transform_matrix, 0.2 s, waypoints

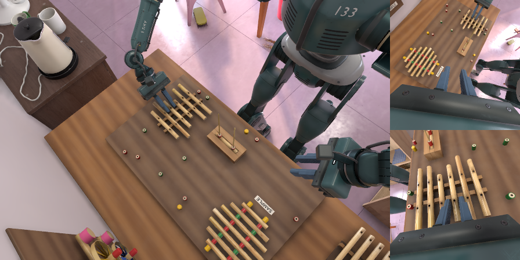R 479 -262 869, 0 69 -72, 100 -1 0, 20. L 431 213 1115, 17 -55 -82, -95 -30 0, 25. Base. Camera 679 217 1721, -21 -36 -91, -72 68 -10
right matrix: 0.010 1.000 0.004 0.479 0.720 -0.010 0.694 -0.262 0.694 -0.004 -0.720 0.869; gripper: 0.020
left matrix: 0.246 -0.954 0.172 0.431 -0.779 -0.300 -0.551 0.213 0.577 0.001 -0.817 1.115; gripper: 0.025
base: 0.000 0.000 0.000

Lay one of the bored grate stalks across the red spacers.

right matrix: 0.006 1.000 0.011 0.479 0.718 -0.012 0.696 -0.262 0.696 0.004 -0.718 0.868; gripper: 0.000
left matrix: 0.243 -0.954 0.174 0.431 -0.775 -0.299 -0.557 0.213 0.583 0.001 -0.812 1.115
base: -0.001 0.000 0.000
